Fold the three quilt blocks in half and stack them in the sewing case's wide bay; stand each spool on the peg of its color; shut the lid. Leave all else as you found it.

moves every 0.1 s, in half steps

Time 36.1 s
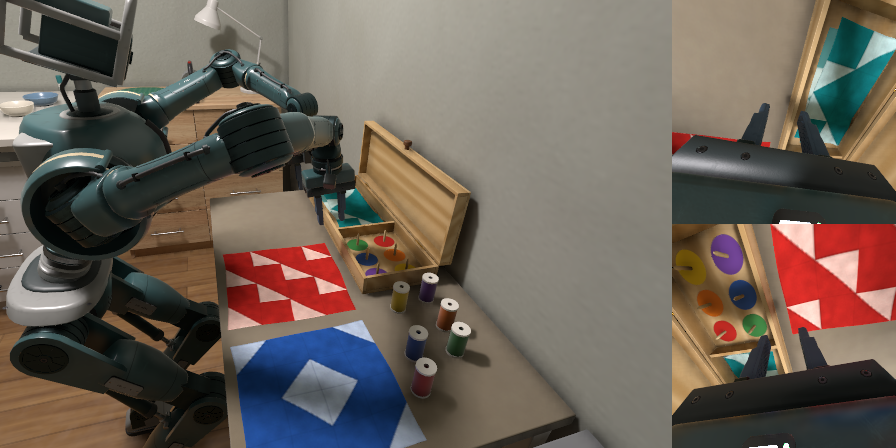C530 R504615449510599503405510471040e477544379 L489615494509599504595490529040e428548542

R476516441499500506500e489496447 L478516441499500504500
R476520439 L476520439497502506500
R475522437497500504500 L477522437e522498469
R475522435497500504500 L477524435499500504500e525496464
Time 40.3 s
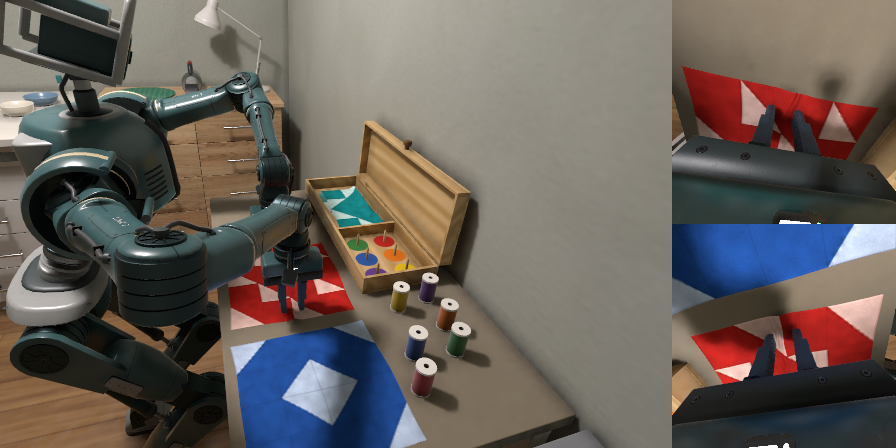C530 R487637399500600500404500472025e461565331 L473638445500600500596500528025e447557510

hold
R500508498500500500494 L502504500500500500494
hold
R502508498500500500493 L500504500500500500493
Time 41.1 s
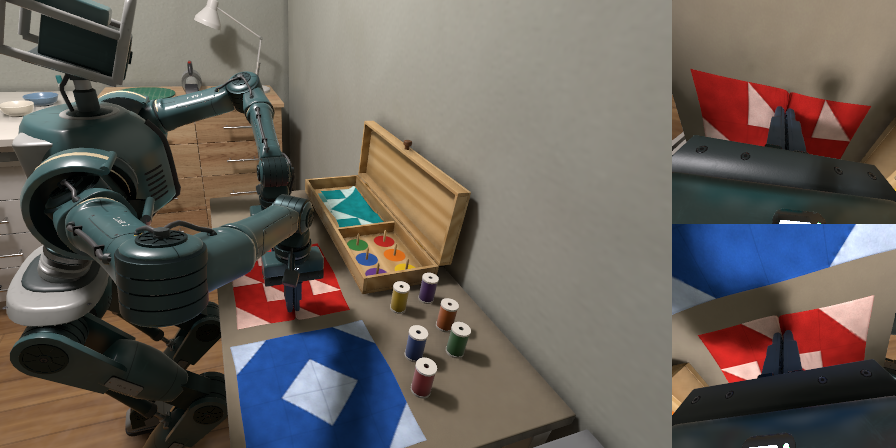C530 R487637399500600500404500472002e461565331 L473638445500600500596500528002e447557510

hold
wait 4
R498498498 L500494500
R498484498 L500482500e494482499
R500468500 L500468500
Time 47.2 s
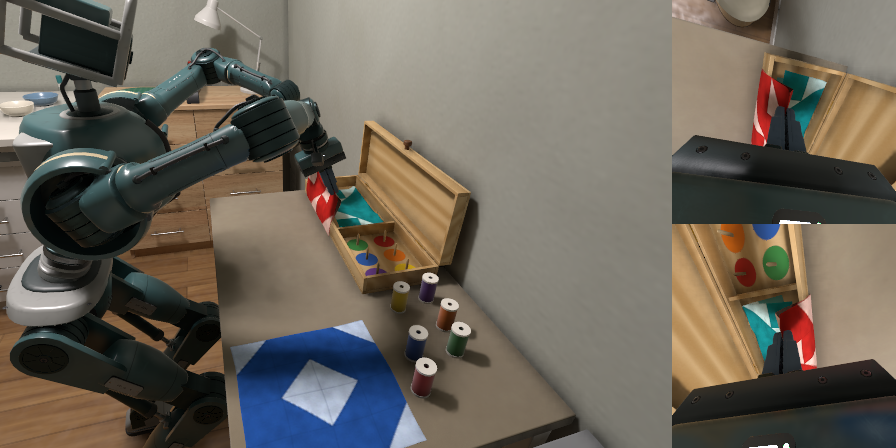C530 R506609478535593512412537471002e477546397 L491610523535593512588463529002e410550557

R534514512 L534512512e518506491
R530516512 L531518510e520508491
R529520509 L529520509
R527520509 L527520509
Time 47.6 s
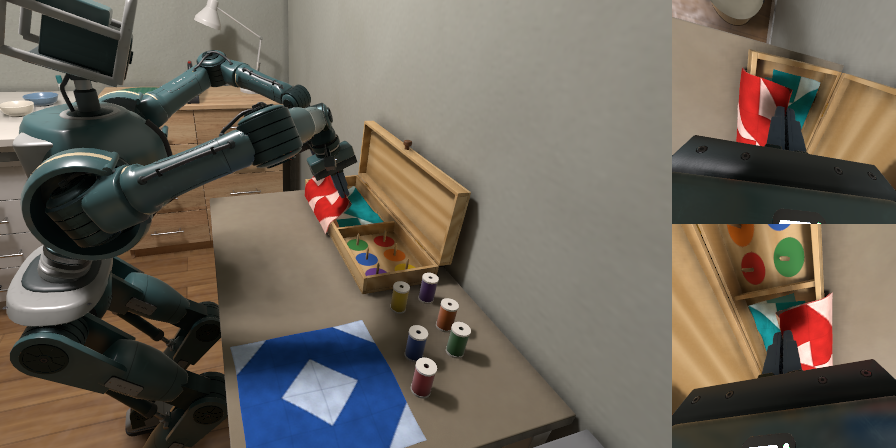C530 R513612480536593512412538471002e478550401 L498613525535593512588463529002e415551555

R527522509 L527522509
R527520509 L527522509
R525522509 L527520509
R525522509 L525520509
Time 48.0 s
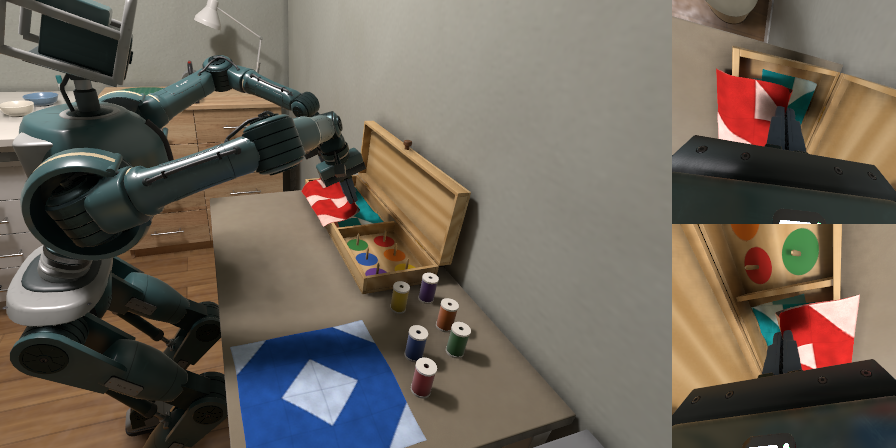C530 R519617482535593512412537471002e479554404 L504618527535593512588463529002e419554554

R523522508 L523520508
R523522506 L523522508
R523522506 L523522506
R523520508 L523522506
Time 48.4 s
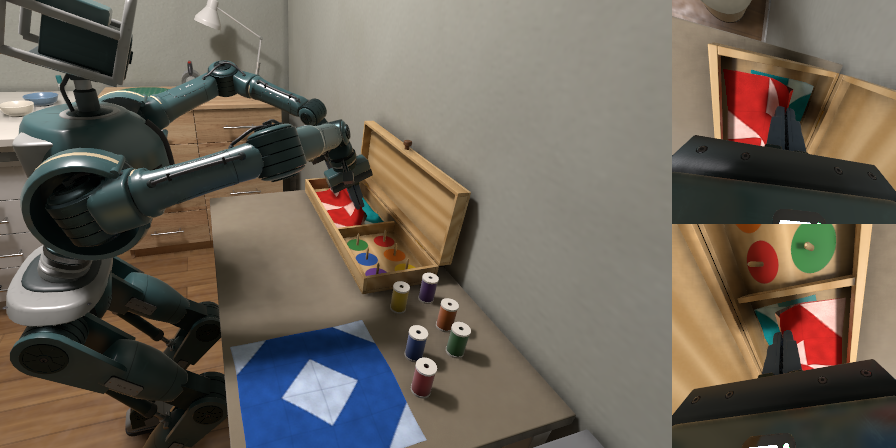C530 R524621483535593512412538471002e480558407 L509622529535593512588463529002e422557552

R521520508 L523518508
R521518506 L521518508
R521518506 L521518506
R521518506 L521518506e514508488
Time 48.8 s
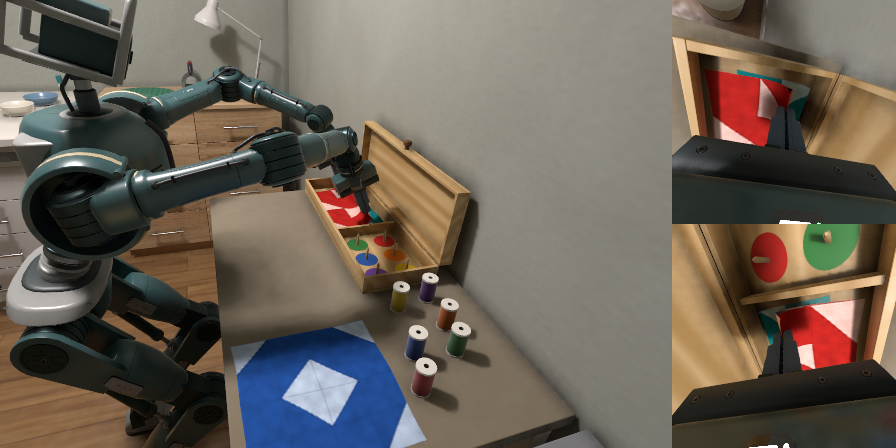C530 R529625485535593512412537471002e480563410 L514626530535593512588463529002e426561550

R519516507 L521516508e512506488
R519516507 L519514507
R519514507 L517514505
R517512505498500500500 L517512505
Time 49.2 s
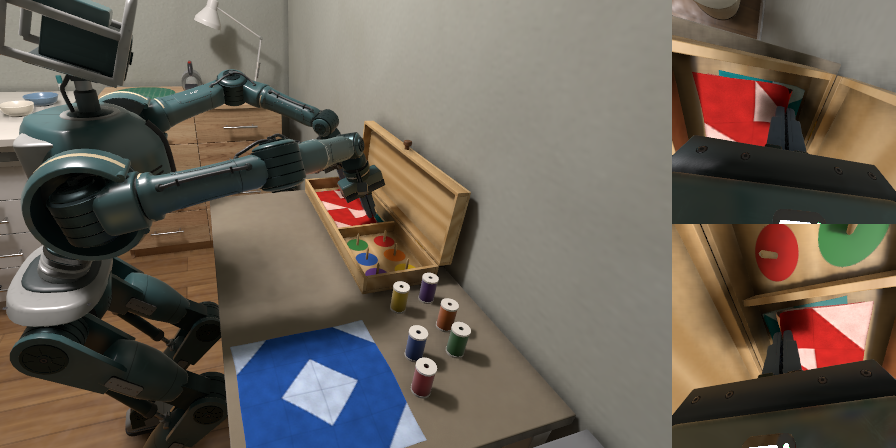C530 R533629486535593512412537471002e479567414 L518630532535593512588463529002e429562548

R515510505 L515510505
R515510505 L515510505
R513510504 L513510504
R509508504 L511508504
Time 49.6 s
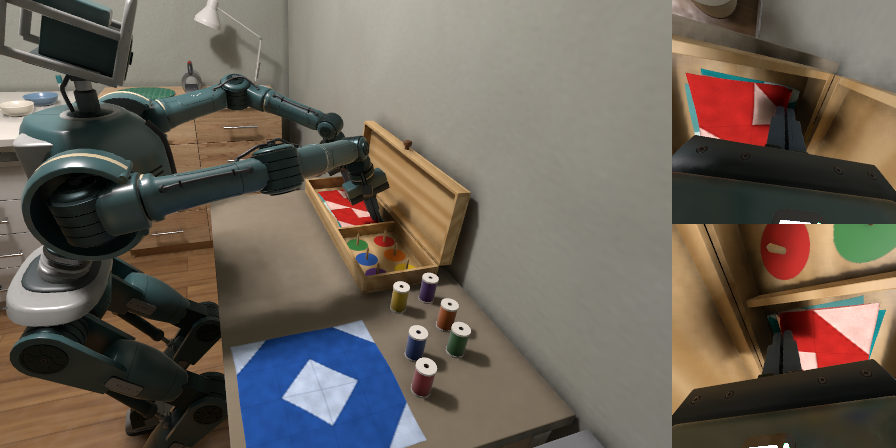C530 R536631487535593512412537470002e478570417 L521632533535593512588463529002e431565546

R506504501
hold
hold
hold
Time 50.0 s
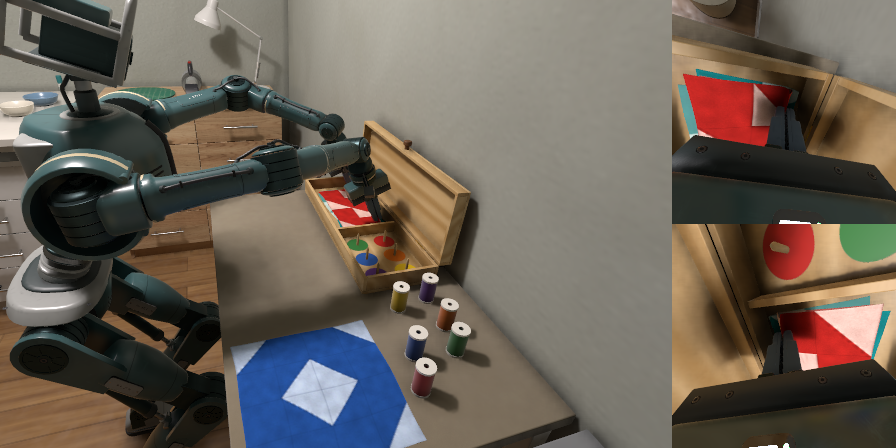C530 R537632488535593512412537471002e478571418 L522632533535593512588463529002e432565545

R500498500500500500510 L500498500498500500510
R502496500500500500518 L502496500498500500518
R502494500 L502496500
R500494502500500500509 L500496500500500500510
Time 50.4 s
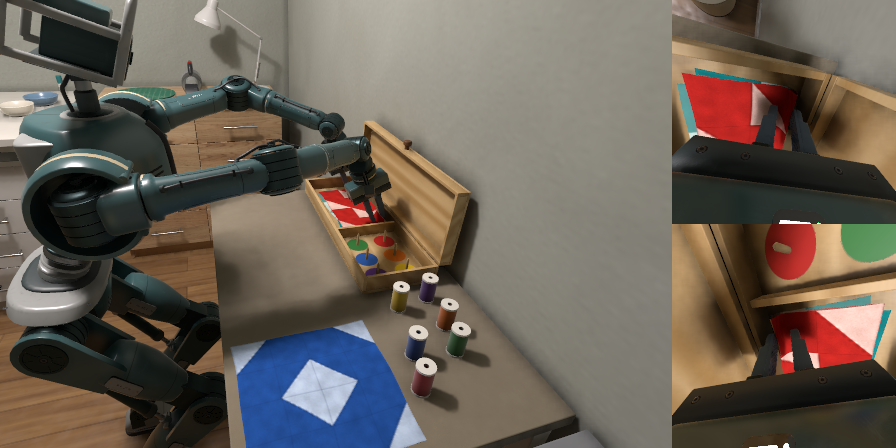C530 R537631488535593512412537471023e478571418 L522632533535593511588463529022e432565545

R500492502 L500492500
R500490500 L500488500
R500486500 L500486500
R498484498500500500505 L496484497500500500505
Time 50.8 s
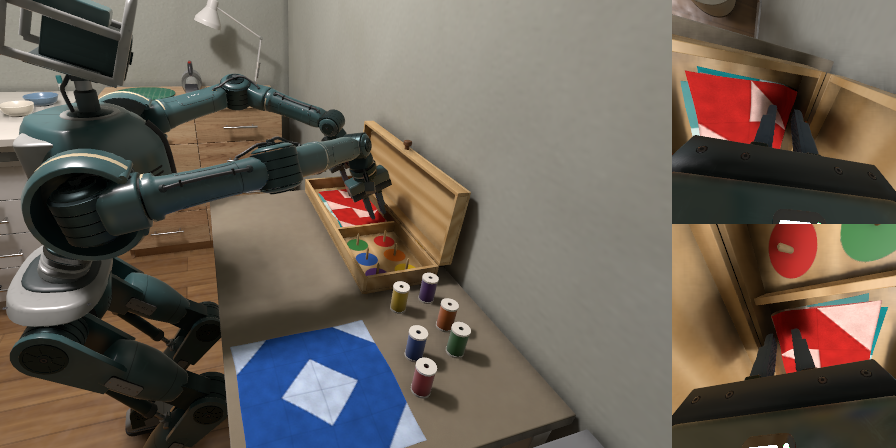C530 R537628488536593512412537471027e478570418 L522629533535593512588463529026e431565545

R491478494500500502500 L491478494500500502500
R484472489499500504500 L484472489499500504503
R478466486499500506500 L478466484499500506500
R475462481497500508506 L473464481499500508503e489474502
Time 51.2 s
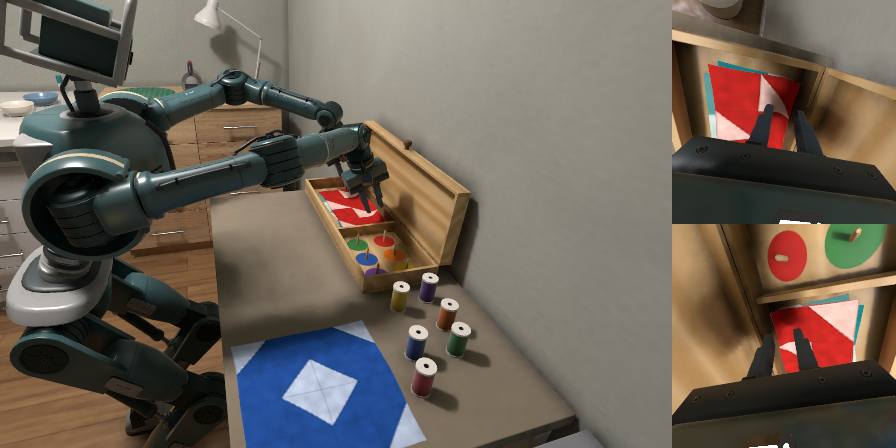C530 R533622485533594511411534470032e479565415 L518623530532594511589466529033e430561546

R471464479496500509500 L471464481498500510500e490468498
R468466476496502509500 L467466478496500509503
R468472476498502510500 L468472476496500509500
R466476474498500510504 L466476474496500509500
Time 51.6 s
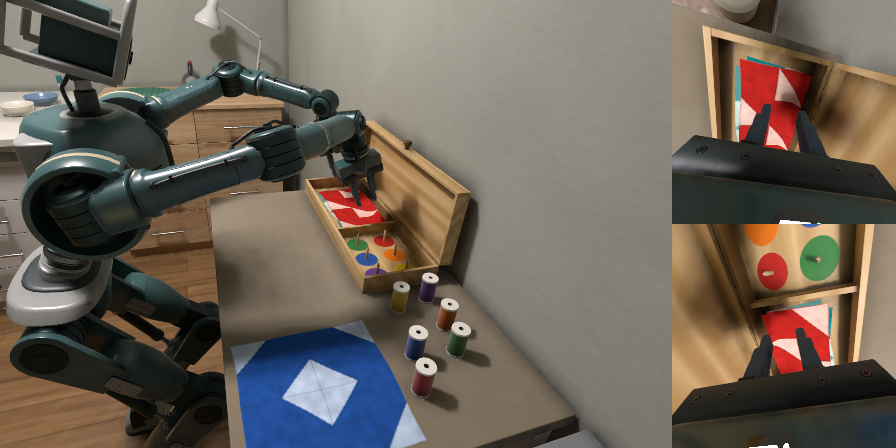C530 R526615480526596509409528470037e480559409 L511616525526596509591472530036e427556547

R465486457496500509500 L463488459496500509500
R462496440496500511500 L462496442496500509500
R460500428496500511500e506478424 L460500426498500512500
R458500419496500511500e502478419 L458500417498500512503
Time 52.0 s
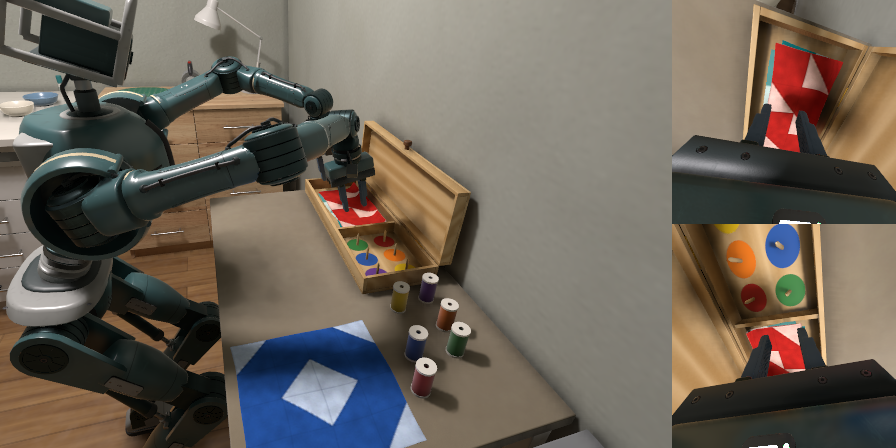C530 R518614467519598506407520469038e481555396 L503615512519598507593480531036e427553545

R459500413496500511500e499484414 L456500415496500511500
R459500411496500511503 L457500411496500511500
R461500414496500511500 L459502411496500509500e518484469
R460502416496500509500 L462502416496500509500e518484467
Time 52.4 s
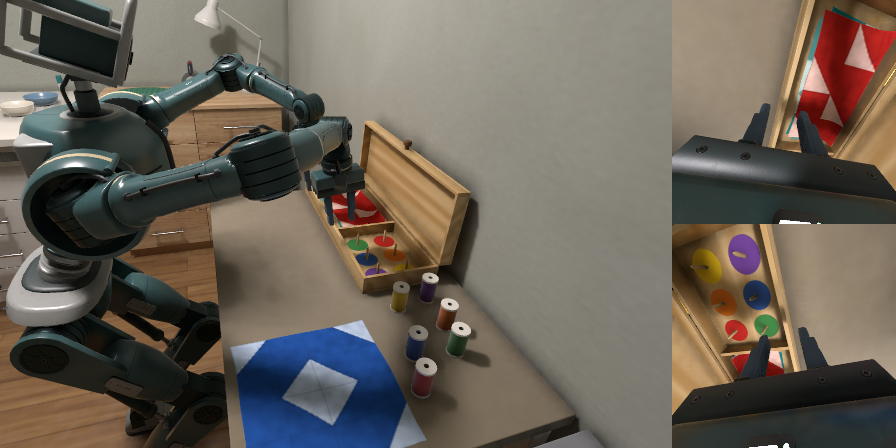C530 R509614448512599504406512469041e480552377 L494615493512599504594488531039e431550540

R465504421497500508500 L465504423497500508500
R469508423497500508500 L469506423497500506500
R471510422 L471510424497502506500
R471512422499500506500 L471512422499502506500
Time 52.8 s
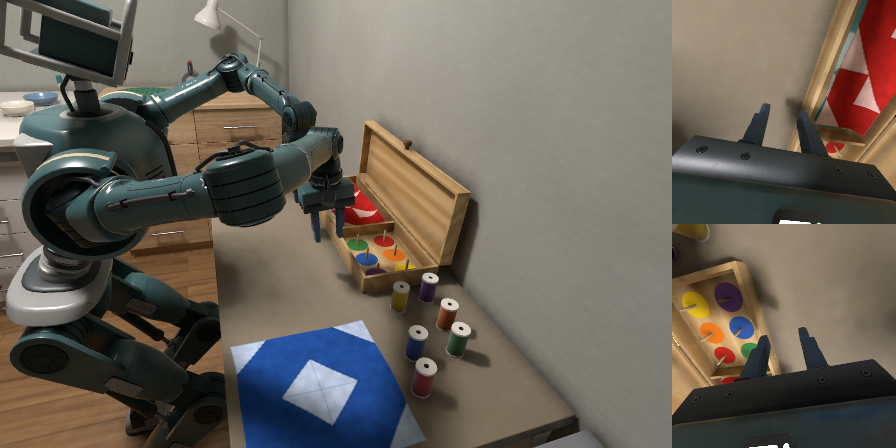C530 R502616431508600502405508469041e477553361 L487617477507600502595492531039e435549533

R471514422499500506500 L469516421499500506500e525496454
R471516422497500506500 L471518422e523496451
R473516422497500506500 L473516422497500504500e523502451
R473516424 L473516424497500506500e521504451
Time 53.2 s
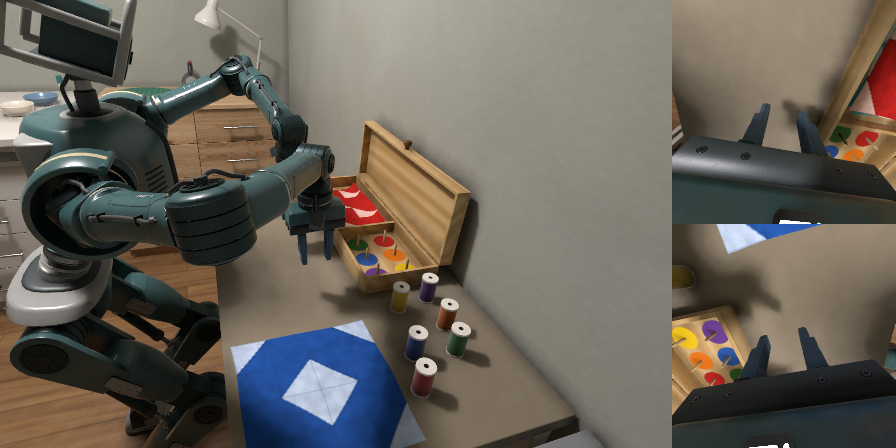C530 R496619415504600501405504468041e470556345 L481620460504600502595496531039e440549522

R474516428499500504500 L474516428
R476516433497500504500 L476516433499500504500
R481514438497500504500 L478516439
R482514444499500504500 L481514446497500504500
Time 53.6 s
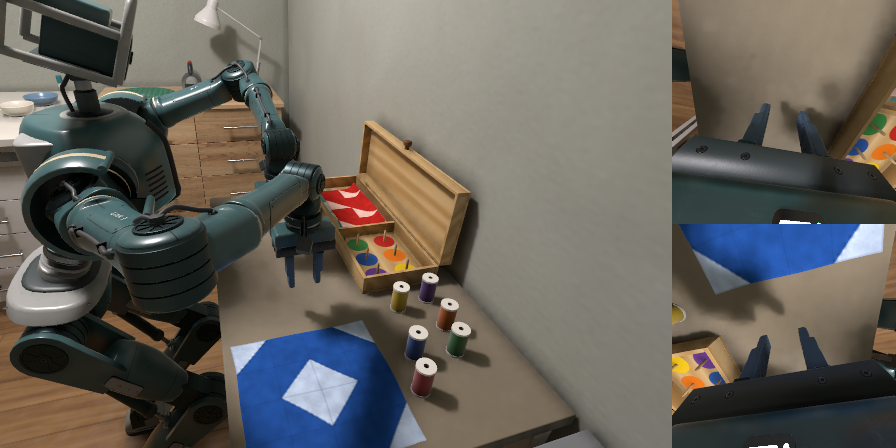C530 R492623401502600501405502468041e462562333 L476624446501600501595498531039e444550512

R484512452499500504500 L484510454
R486508463 L486508463
R491504480 L494506479
R497502493
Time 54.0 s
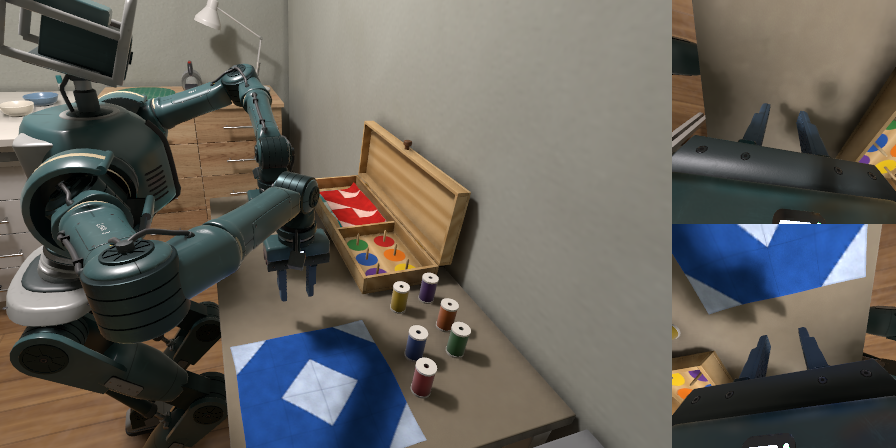C530 R489624394500600501405501468041e456566326 L474625439500600500595499531039e446552506

hold
hold
hold
B500498500
B500494500
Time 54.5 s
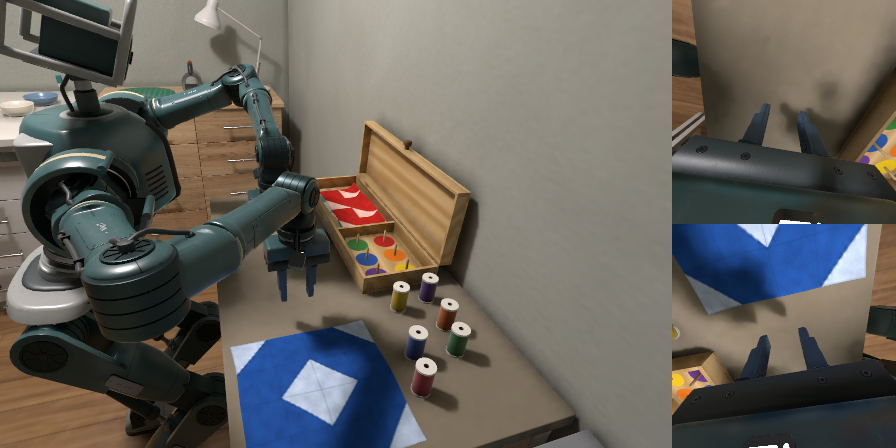C530 R489624394500600500405500468041e456566326 L474625439501600500595500531039e446552506

B500489500
B500484500
B500480500
B500477500
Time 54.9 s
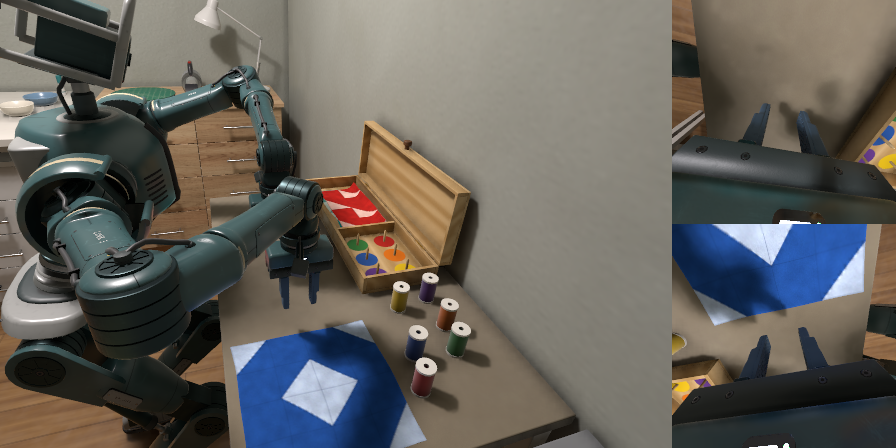C530 R491624388500600500405500468041e458566320 L476625433501600500595500531039e448552500

B501474500
B501470500
B500467500
B500465500
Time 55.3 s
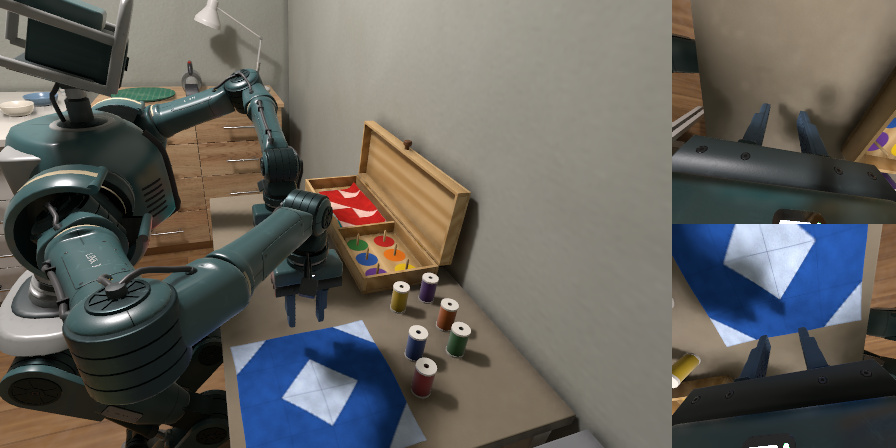C530 R495624376500600500405500468041e462566308 L480625421500600500595500531039e452552488

B500464500
L500500500 B501463500
B501462500
B501462500
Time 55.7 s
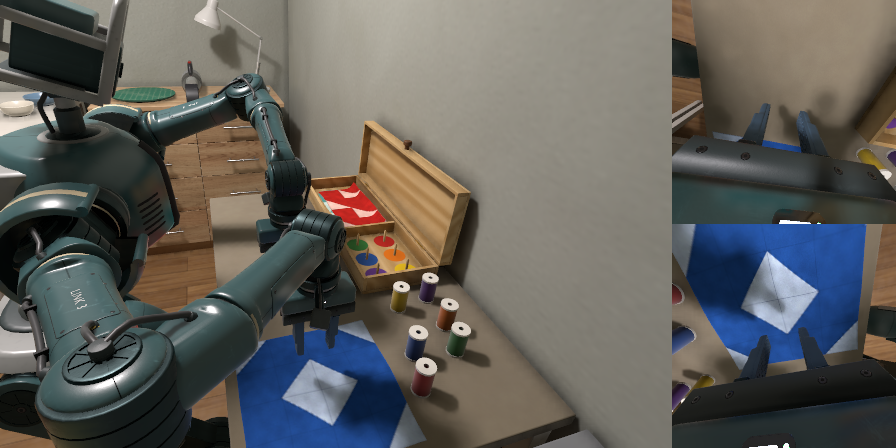C530 R500624361500600500405500468041e467566293 L485625406501600500595500531039e457552473

B500463500
B500464500
B500465500
B501467500
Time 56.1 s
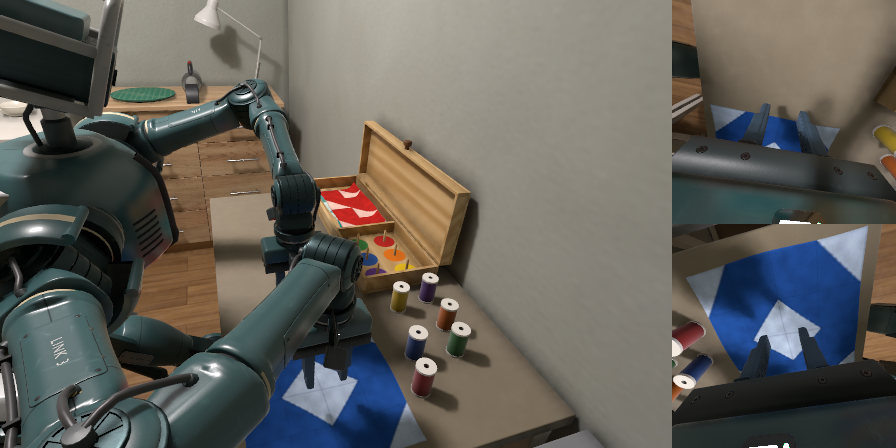C530 R505624346500600500405500468041e471566278 L490625391500600500595500531039e461552458

B501469500
B500472500
B500476500
B500480500
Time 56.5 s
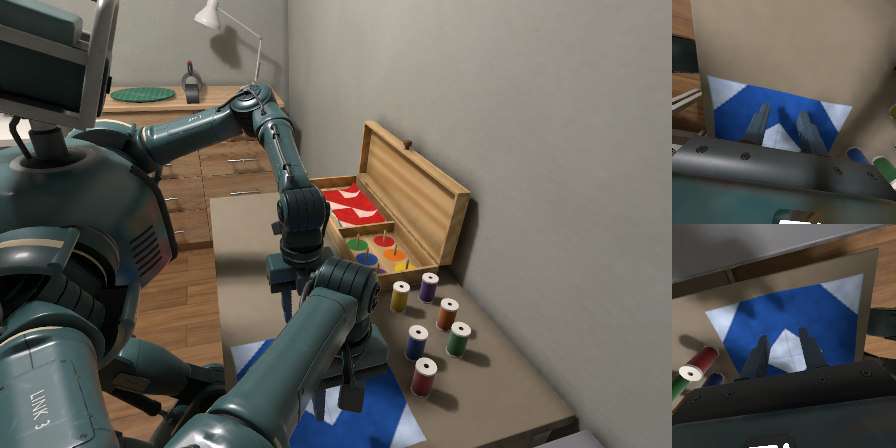C530 R509624334500600501405500468041e475566267 L494625379500600500595499531039e465552446

L500500500500500502500 B500484500
L500500500 B500488500
B500492500
hold
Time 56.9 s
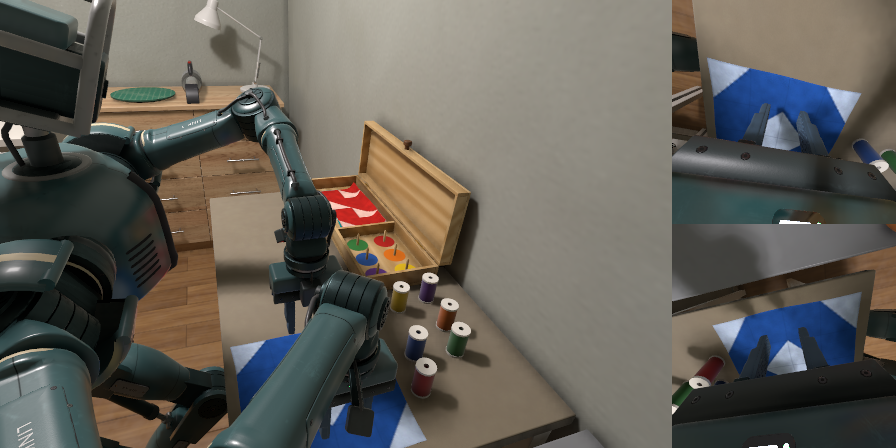C530 R510624329500600501405500468041e477566261 L495625374500600500595500531039e467552441

hold
hold
R500506502 L500506502
R500512502 L500512502
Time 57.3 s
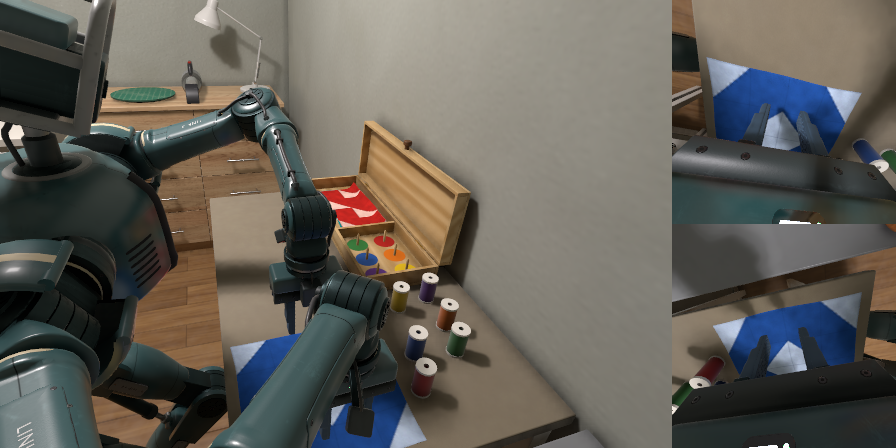C530 R510624329500600500405500468041e477566261 L495625374500600500595500531039e467552441

R498518502 L499518504
R497522504 L499522504
R497524504 L499524504
R499526504 L499526504
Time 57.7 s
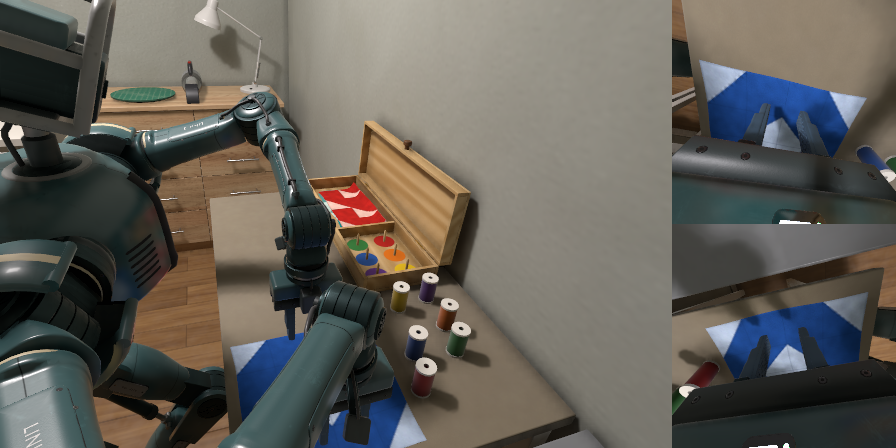C530 R510629330500600500405500468041e478567262 L495630375500600500595500531039e468554441

R499526504 L499526504
R497526504 L499524504
R497522504 L499522504
R499520504 L499520504
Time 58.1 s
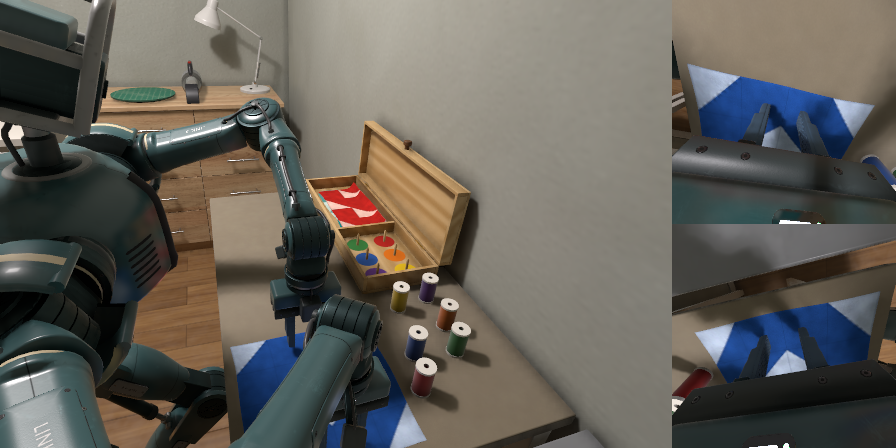C530 R510634330500600500405500468041e479568262 L495635376500600500595500531039e469557442

R500516502 L500516502
R500512500 L500514500
R500510500 L500510500
R500508500 L500508500
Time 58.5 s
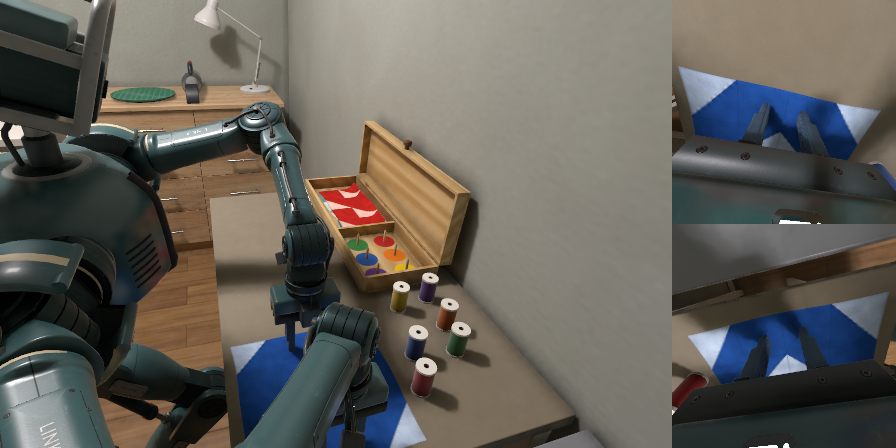C530 R510637331500600500405500468041e480569263 L495638376500600500595500531039e469559442

hold
hold
R500506500500500500493 L500506500500500500496
hold
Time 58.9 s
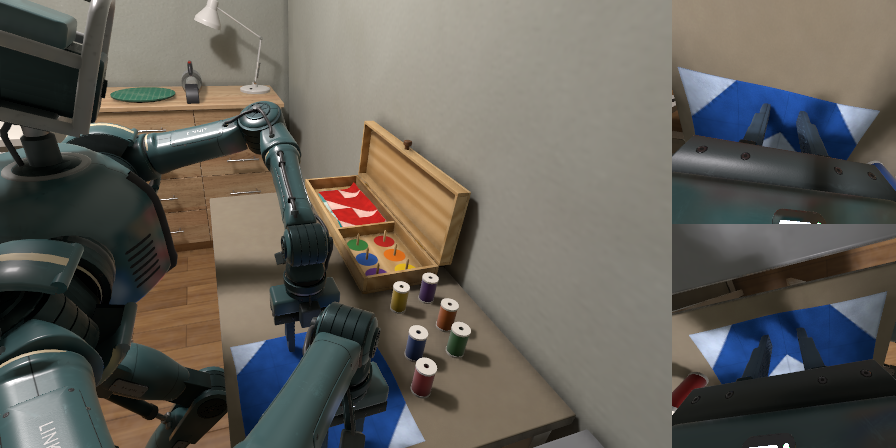C530 R509637331500600500405500468034e480569263 L495638376500600500595500531035e469559442

hold
hold
R502506500500500500495 L502506500500500500494
hold
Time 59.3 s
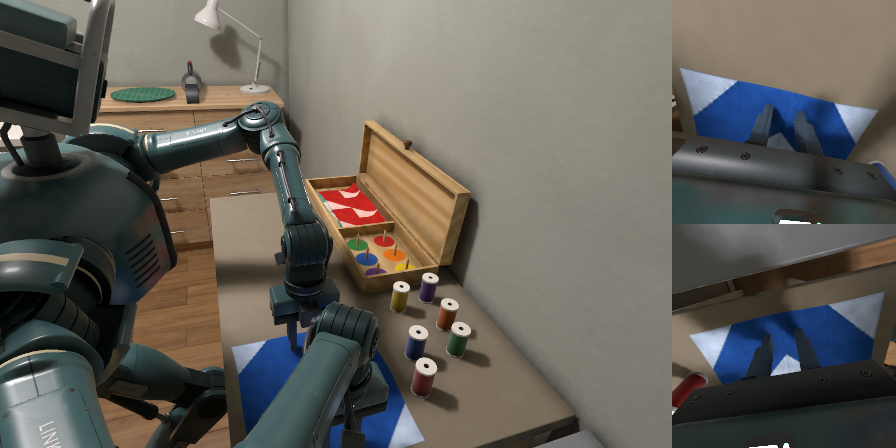C530 R509637331500600500405500468030e480569263 L495638376500600500595500531030e469559442

R500506500500500500494 L502506500500500500494
hold
R502506500500500500494 L502506500500500500494
hold
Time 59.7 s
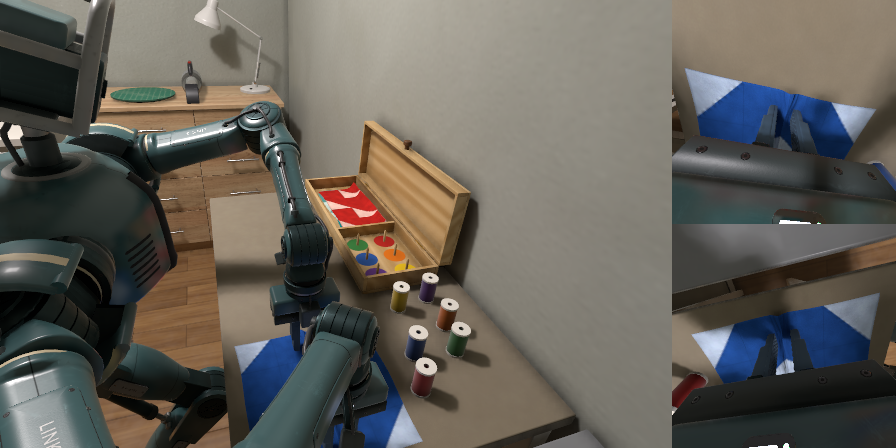C530 R509637331500600500405500468020e480569263 L495638376500600500595500531020e469559442

R502506498500502500495 L500506500500500500494
Le499494496
hold
hold
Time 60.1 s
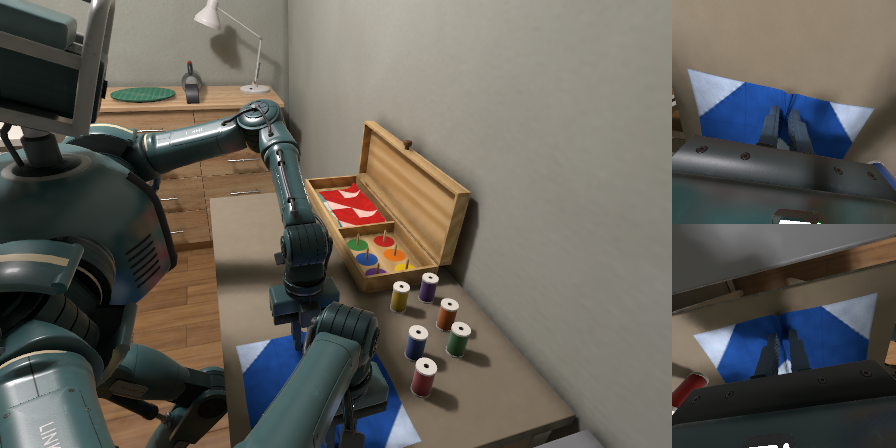C530 R509637331500600500405500469015e480569263 L495638376500600500595500531014e469558441

hold
R500506498500500500492 L502506502500500502493
R500506498500500500492 L502506502500500502493
hold
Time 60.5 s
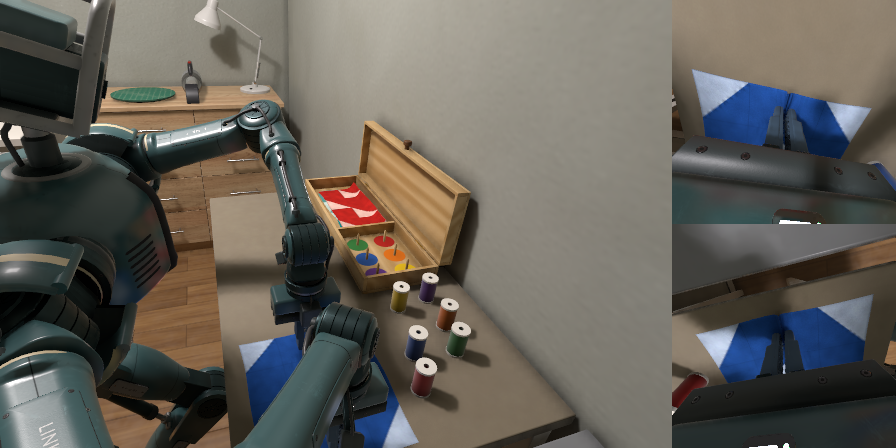C530 R509637331500600500405500469005e480569263 L495638376500600499595500531005e469558442

R502506500498500500495 L500506500502500500495
hold
hold
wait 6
R500496500 L498494500
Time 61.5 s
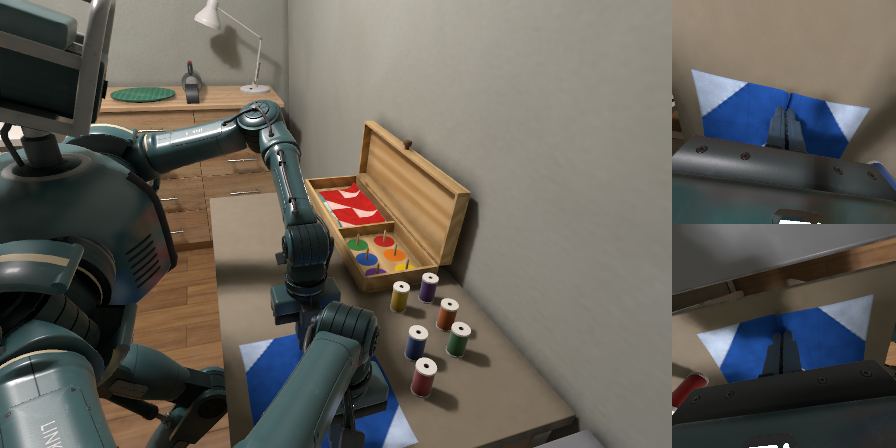C530 R510637331500600500405500469002e480569263 L495638376500600500595500531002e469558441

R500484500 L498482500
R500468500 L500468500
R500460500e494484497 L500460500
R500454500e494484497 L500456500
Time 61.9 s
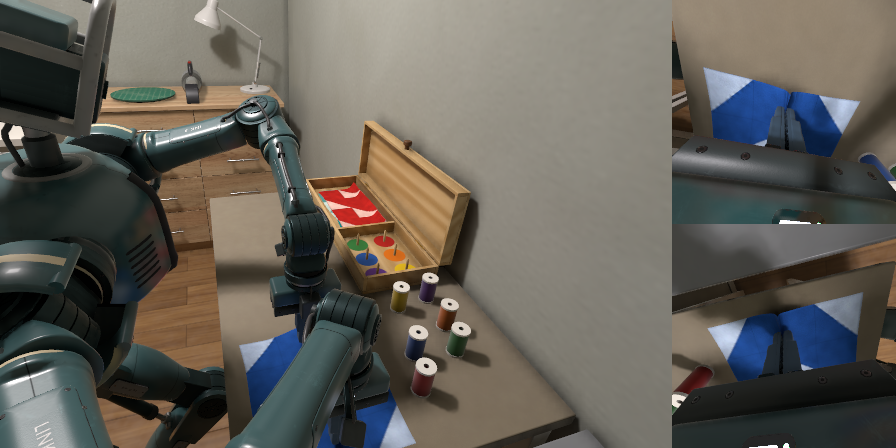C530 R509631331501600500405500469002e479567263 L495632376500600500595500531002e468555442

R502452500e496484499 L500452500
R502450500e496486499 L500450500
R500448500e496482501 L500450502
R500450500 L500450500
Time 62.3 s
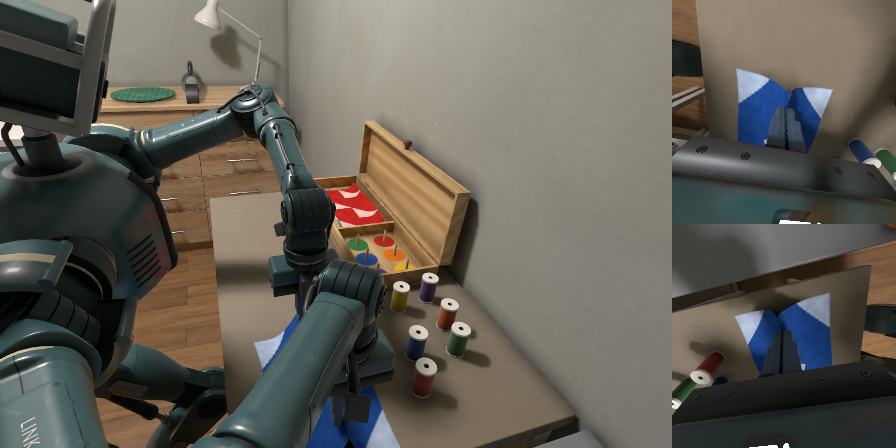C530 R510620331500600500405500469002e478564262 L495621376500600500595500531002e466550443

R500452500 L500452500
R502456500 L500458500
R502462502 L502462502
R500470512500500498500 L502470513501500496500
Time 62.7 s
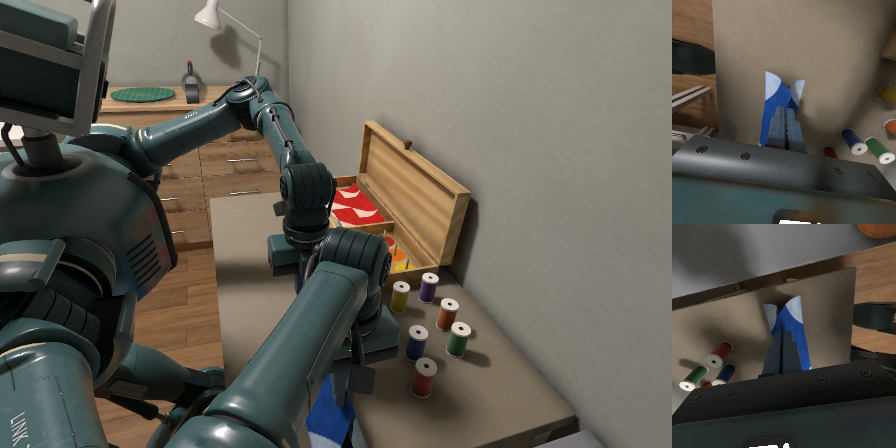C530 R510611331500600500405500468002e478561263 L495612376500600500595500531002e464547443

R502478523503500494500 L500476524501500494500e484476520
R502480535503500492500 L500482535503500492500
R502482543504500491500 L500482543504500491500
R504484547504500489500 L502484547504500489500
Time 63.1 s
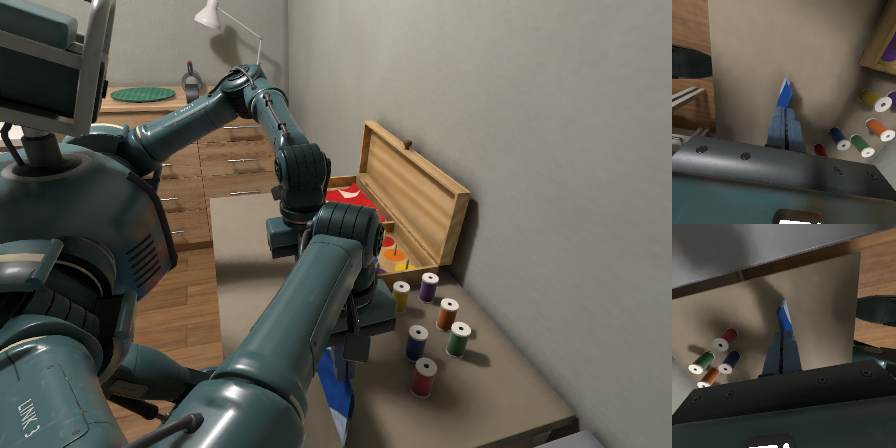C530 R510606338506600502405506469002e481558267 L495607383506600502595494531002e461542449

R502484545504500489500 L502484545504500489500
R501488539504500491500 L501486539504500491500
R503490531503500492500 L501490531503500494500
R503494517 L501494516503500496500
